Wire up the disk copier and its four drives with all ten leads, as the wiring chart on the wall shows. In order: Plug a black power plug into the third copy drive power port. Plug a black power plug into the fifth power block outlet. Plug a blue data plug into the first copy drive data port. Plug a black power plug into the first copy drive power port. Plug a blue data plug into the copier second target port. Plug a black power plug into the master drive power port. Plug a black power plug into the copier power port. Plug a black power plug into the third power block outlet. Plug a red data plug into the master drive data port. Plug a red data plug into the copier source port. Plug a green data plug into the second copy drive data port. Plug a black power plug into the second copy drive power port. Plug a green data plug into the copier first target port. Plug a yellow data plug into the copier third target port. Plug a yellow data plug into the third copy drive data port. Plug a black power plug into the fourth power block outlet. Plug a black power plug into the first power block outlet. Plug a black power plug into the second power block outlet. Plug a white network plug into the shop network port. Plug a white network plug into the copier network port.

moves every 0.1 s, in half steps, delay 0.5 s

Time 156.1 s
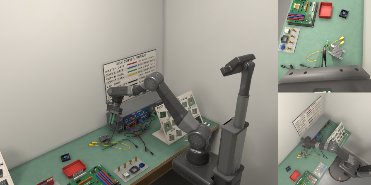C526 R437748633468588463425501566010e519654600

R432446474497550510500
R437442461499548511500
R442438450498548513500
R458430442500548513500
R478422442501546512500
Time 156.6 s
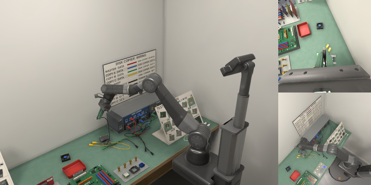C526 R413734632448584483469500595010e517653593

R510418445502538510500
R540418453501528507500
R561420464499520506500
R570426469500514504500
R575428469502512501500
